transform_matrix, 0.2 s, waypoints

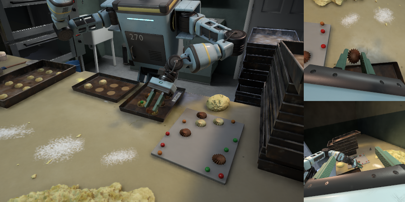R 470 -76 513, 27 96 -7, 96 -27 6, 110. L 592 293 82, 73 -17 -67, -24 -97 -1, 34. Base. Camera 1246 623 546, -77 -39 -51, -44 90 -1
right matrix: -0.039 0.961 0.275 0.470 0.085 -0.271 0.959 -0.076 0.996 0.061 -0.071 0.513; gripper: 0.110
left matrix: 0.646 -0.237 0.725 0.592 -0.169 -0.971 -0.168 0.293 0.744 -0.014 -0.668 0.082; gripper: 0.034
base: 0.000 0.000 0.000

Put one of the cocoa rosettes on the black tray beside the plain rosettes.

right matrix: -0.038 0.961 0.275 0.470 0.084 -0.272 0.959 -0.077 0.996 0.060 -0.070 0.513
left matrix: 0.605 -0.407 0.684 0.552 -0.282 -0.913 -0.295 0.194 0.744 -0.014 -0.668 0.082; gripper: 0.033
base: 0.001 0.000 0.000
